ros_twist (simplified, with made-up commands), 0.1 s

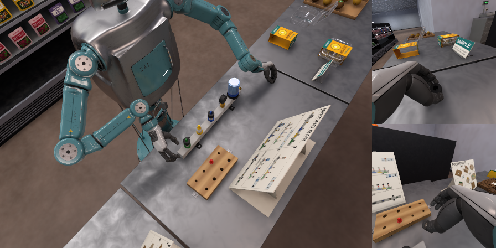R 414 -200 171, 44 37 -82, 65 -76 0, 44, tips 15 17 125, 22 76 126, 4 77 126. L 491 477 21, 54 7 -84, 13 -99 0, 25, tips 16 -28 124, 22 -68 125, 3 -68 125. Base. Camera 775 -449 1049, -39 35 -85, 76 64 -9

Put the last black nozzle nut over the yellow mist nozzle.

right_twist: {linear: {x: 0.000, y: 0.000, z: 0.000}, angular: {x: 0.00, y: 0.00, z: 0.00}}
right_gripper: {position: 0.044}
right_thumb: {thumb_x: 0.000, thumb_y: 0.000, thumb_z: 0.000}
right_index: {index_x: 0.000, index_y: 0.000, index_z: 0.000}
right_middle: {middle_x: 0.000, middle_y: 0.000, middle_z: 0.000}
left_twist: {linear: {x: -0.006, y: -0.015, z: 0.076}, angular: {x: 0.00, y: 0.00, z: -0.04}}
left_gripper: {position: 0.010}
left_thumb: {thumb_x: -0.001, thumb_y: 0.021, thumb_z: 0.000}
left_index: {index_x: 0.000, index_y: 0.000, index_z: 0.000}
left_middle: {middle_x: 0.000, middle_y: 0.000, middle_z: 0.000}
cmd_vel: {linear: {x: 0.000, y: 0.000}, angular: {z: 0.00}}
